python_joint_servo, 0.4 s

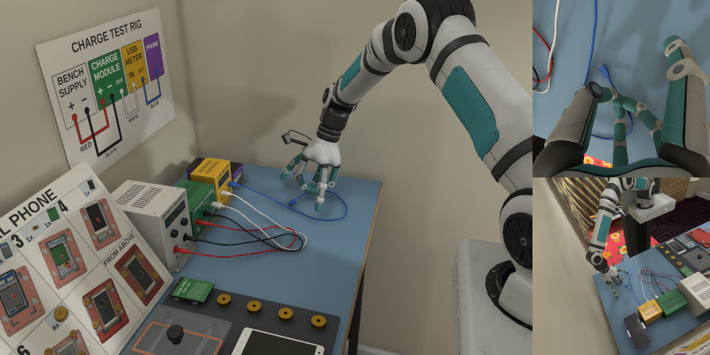R joints 55 53 76 25 56 65, 519 -465 24, 24 24 -94, -66 -67 -34, 0, tips 0 -5 135, 89 -29 145, 6 4 136, -6 4 136, -89 -29 145. Torso joints 647. Base. Camera 272 520 647, 30 -81 -50, -94 -33 -4
arm.servo_j([0.954, 0.929, 1.326, 0.442, 0.984, 1.130])
arm.gripper.move(0.000)
arm.move_thumb(0.000, -0.005, 0.135)
arm.move_index(0.089, -0.029, 0.145)
arm.move_middle(0.006, 0.004, 0.136)
arm.move_ring(-0.006, 0.004, 0.136)
arm.move_little(-0.089, -0.029, 0.145)
torso.move(0.647)
base.move(0.000, 0.000, 0.000)

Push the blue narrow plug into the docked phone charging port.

arm.servo_j([1.022, 0.907, 1.382, 0.483, 0.896, 1.272])
arm.move_thumb(0.000, 0.006, 0.124)
arm.move_index(0.089, -0.028, 0.145)
arm.move_middle(-0.003, -0.005, 0.127)
arm.move_ring(0.004, -0.005, 0.127)
arm.move_little(-0.090, -0.029, 0.145)
